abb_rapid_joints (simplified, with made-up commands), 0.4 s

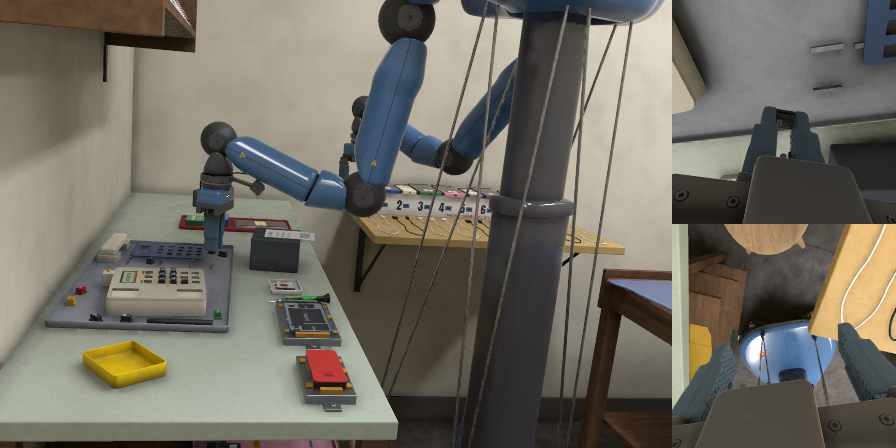R joints -17 28 86 0 -114 17, 568 -66 136, 0 0 -100, 0 -100 0, 94. L joints 56 3 110 0 -113 -12, 284 516 71, 1 0 -100, 70 -71 0, 16. Torso joints 751. Base. Camera -1040 1137 441, 80 -57 -21, -56 -82 8
T_ROB_R: MoveAbsJ [-17.1,28.3,85.7,0.0,-114.1,17.1], v10, fine, tool0;
T_ROB_R: g_MoveTo 94.0;
T_ROB_L: MoveAbsJ [56.2,2.9,109.9,0.3,-112.5,-11.6], v10, fine, tool0;
T_ROB_L: g_MoveTo 16.2;
Set_torso [751.4];
Set_base [0.0,0.0,0.0];

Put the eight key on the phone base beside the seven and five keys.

T_ROB_L: MoveAbsJ [72.7,8.4,103.3,0.3,-111.7,-10.3], v300, fine, tool0;
T_ROB_L: g_MoveTo 12.3;
Set_base [0.0,0.1,0.0];
